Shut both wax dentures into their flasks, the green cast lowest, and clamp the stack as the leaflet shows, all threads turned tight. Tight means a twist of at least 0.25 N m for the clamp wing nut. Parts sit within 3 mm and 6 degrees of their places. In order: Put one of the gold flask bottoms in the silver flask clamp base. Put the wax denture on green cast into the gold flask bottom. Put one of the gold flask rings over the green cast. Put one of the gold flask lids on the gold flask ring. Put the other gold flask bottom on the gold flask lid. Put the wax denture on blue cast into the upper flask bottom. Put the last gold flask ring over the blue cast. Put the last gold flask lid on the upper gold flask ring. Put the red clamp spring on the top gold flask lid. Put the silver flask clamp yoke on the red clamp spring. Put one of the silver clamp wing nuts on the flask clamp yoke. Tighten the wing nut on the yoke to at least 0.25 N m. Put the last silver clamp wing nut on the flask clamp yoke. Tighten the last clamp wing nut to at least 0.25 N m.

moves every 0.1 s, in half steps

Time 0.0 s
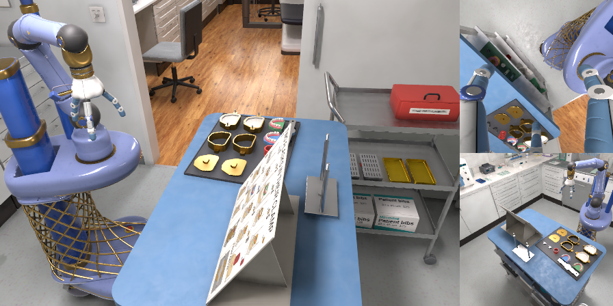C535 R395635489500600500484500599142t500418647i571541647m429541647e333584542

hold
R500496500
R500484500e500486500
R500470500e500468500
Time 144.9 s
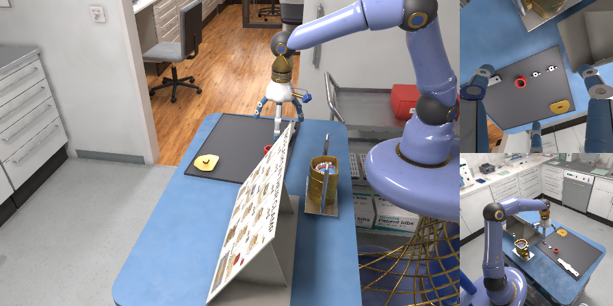C535 R529651500497600501408498461142t500418647i571541646m429541647e608560477

R399548522503456507500
R397548521502458504500
R397548521502460504500
R396548523502462504500
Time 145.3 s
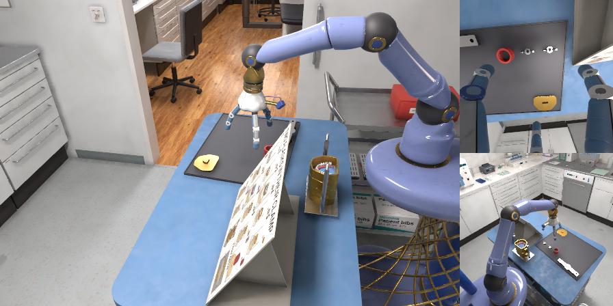C535 R508661505496600501424497435142t500418647i571541646m429541647e589574481

R397548521501466503500e417594531
R402554522501470503500e422606534
R409564519501476503500
R431570513501484503500
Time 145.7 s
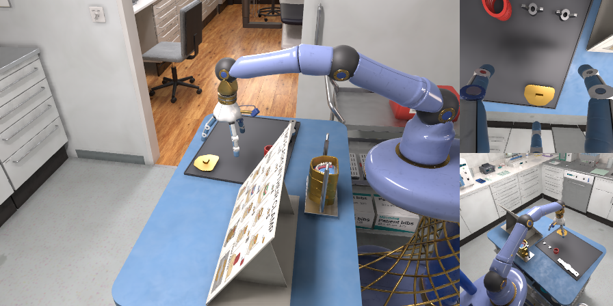C535 R489672510496600501438498422142t500418647i571541646m429541647e572596489

R455570508501492503500
R477558502
R491540499
R498520499
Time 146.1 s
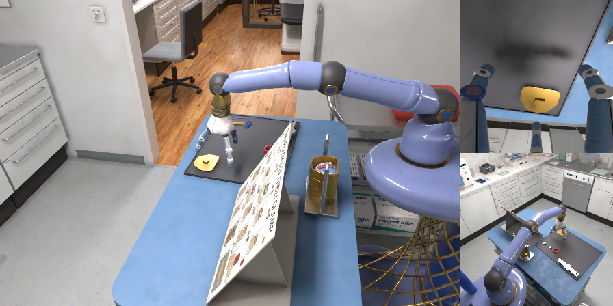C535 R485683511495600501440498420142t500418647i571541646m429541647e567609492

R498508499
hold
hold
hold
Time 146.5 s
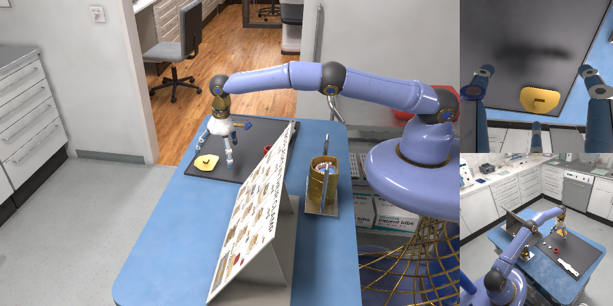C535 R485683511495600501440497420142t500418647i571541646m429541647e567609492

R502512497
R501526494500502500500
R501532494
R501530498
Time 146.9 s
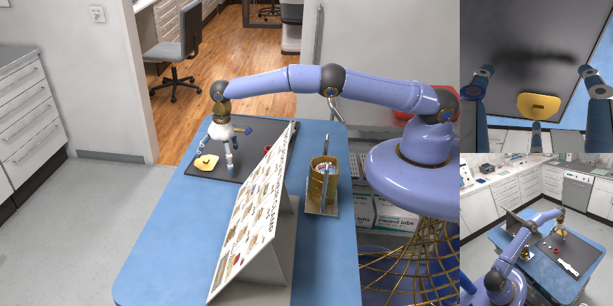C535 R485689510495600501439498421142t500418647i571541646m429541647e567610492

R500522500
R500512500t500503500i498499500m502499500
R503504499t500504501i495497502m505497502
R506500499t500502500i498499500m501499500
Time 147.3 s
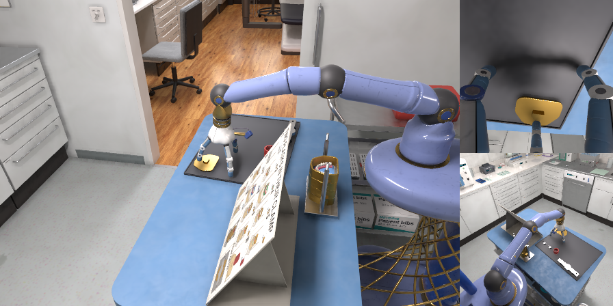C535 R485691510495600501439498421141t500421647i568539647m432540647e566611491

R507498497t500502501i496498501m503498501
R509498496t500509502i488493503m512493503
R515498495499500497500t500503499i498499499m502499499
R520498494t500502499i499500499m498501499
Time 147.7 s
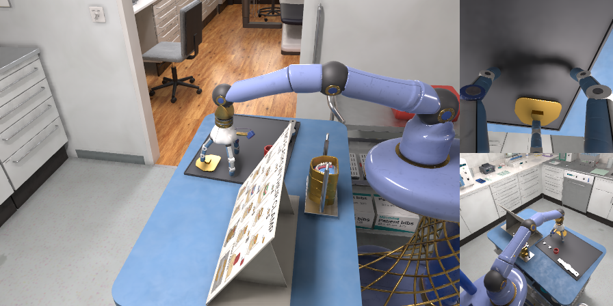C535 R487691509495600501439498421129t500427648i560535649m435538648e567608490

R521498492499500497500t500500499i502501498
R520496491t500502500i499499499m498501500
R519496493499500497500t500503499i498498499
R519498493t500504500i497498500
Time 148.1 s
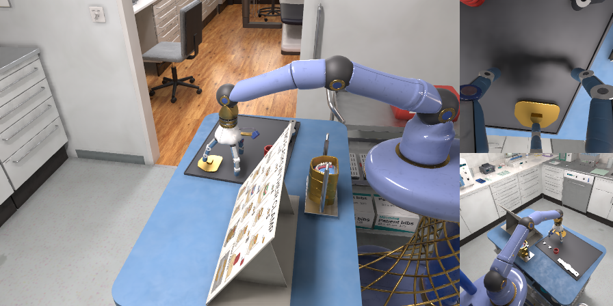C535 R492690507497600500439498421134t500429647i561535647m427541645e569603488

R519498493499500497500t500503500i496498500
R521498492t500505500i496498500
R521500492499500497500t500506500i496498500
R519500493499500497500t500501501i494496501m513494505
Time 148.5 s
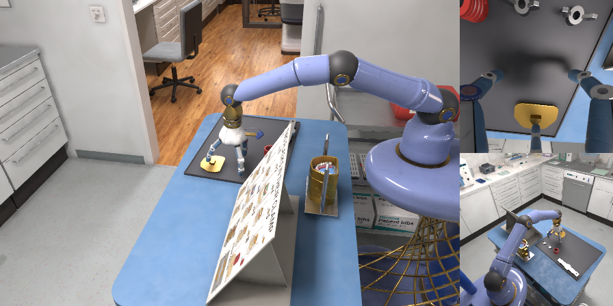C535 R495690506497600500439499421129t500435647i556532647m424543644e571599486

R520500494500500496500t500501501i493496501m516492505
R521500492t500501501i492496501m517491506
R521504492t500504500i493496500m516491505
R521506492t500505500i493496500m517491504
